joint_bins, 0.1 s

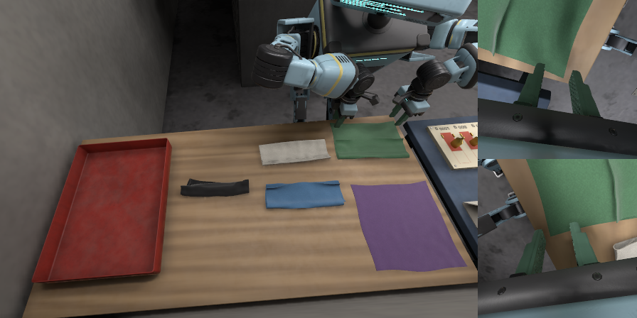R joints 149 29 -108 137 -77 70 20, 323 -97 884, 0 0 -100, 99 -15 0, 34. L joints 150 37 -111 138 -78 72 9, 339 134 883, 1 -1 -100, -100 -7 -1, 34. Torso joints 326. Base. Camera 878 -507 1597, -51 1 -86, 8 100 -4

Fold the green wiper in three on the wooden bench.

127 127 126 130 123 127 131 78 127 127 127 129 124 127 131 78 128 128 128 128
